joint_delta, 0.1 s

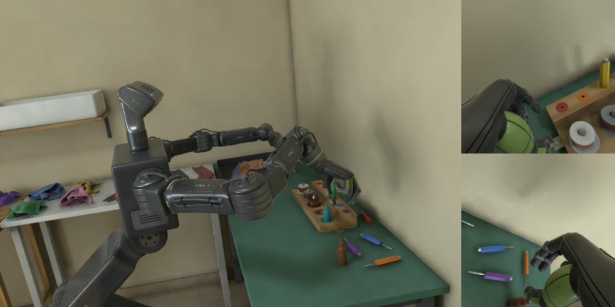R joints 98 50 -85 97 56 -94 67, 565 -310 170, -1 -14 -99, 89 -45 5, 30, tips 15 24 125, 23 70 126, 6 70 125, -10 40 66, -22 39 59. L joints 78 43 -73 78 -101 46 -153, 654 174 105, 10 -37 -92, -97 19 -18, 25, tips 15 -19 124, 15 -75 125, 6 -43 74, -10 -40 66, -21 -39 60. Torso joints 278. Base. Camera 55 -1254 663, 20 94 -29, 96 -24 -12

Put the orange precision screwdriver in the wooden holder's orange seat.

R485499505472483491565501t500500500i500500500m500501500r500500500l500500500 L500500500500500500500499t500500499i500499500m500500500r500500500l500500500 B500500500
